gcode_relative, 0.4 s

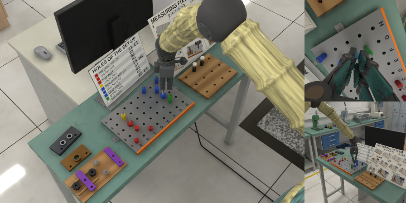R 840 -273 102, 0 0 -100, -76 65 0, 6. Camera 136 356 1212, 48 -38 -79, -64 -77 -3

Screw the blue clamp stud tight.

G91 G1 X-1.4 Y1.3 Z-0.1 A-0.1 B-0.1 C-10.4 S0.0
